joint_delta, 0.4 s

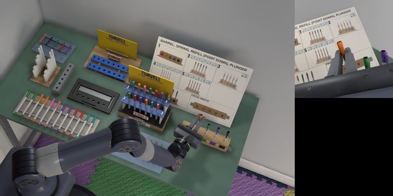R joints 56 71 72 129 68 28, 565 -466 162, 98 -18 5, -18 -98 0, 9. Torso joints 517. Base. Camera -286 -540 1689, 48 17 -86, 41 -91 4

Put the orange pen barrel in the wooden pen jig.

R500510497501504495491 B500500500
